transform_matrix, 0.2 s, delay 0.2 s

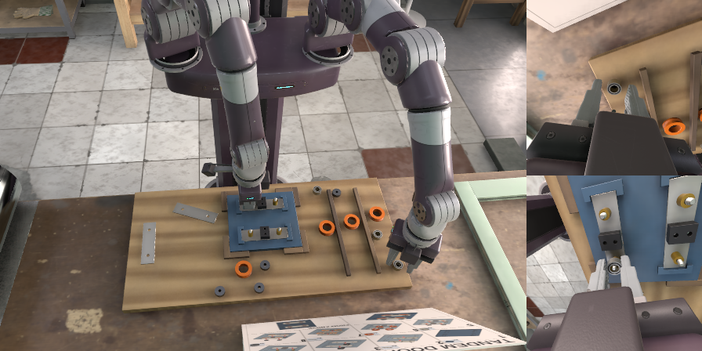R 357 -32 59, -16 0 -99, 99 1 -16, 21. L 545 298 49, 0 0 -100, -50 -87 0, 36. Base. Camera 938 -75 899, -61 8 -79, 10 100 3
right matrix: -0.007 0.987 -0.158 0.357 1.000 0.008 0.000 -0.032 0.001 -0.158 -0.987 0.059; gripper: 0.021
left matrix: 0.868 -0.497 -0.002 0.545 -0.497 -0.868 0.003 0.298 -0.003 -0.002 -1.000 0.049; gripper: 0.036
base: 0.000 0.000 0.000

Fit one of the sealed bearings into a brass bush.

right matrix: -0.005 1.000 -0.001 0.354 1.000 0.005 -0.001 -0.033 -0.001 -0.001 -1.000 0.056; gripper: 0.000
left matrix: 0.868 -0.497 -0.001 0.544 -0.497 -0.868 0.003 0.298 -0.003 -0.002 -1.000 0.050
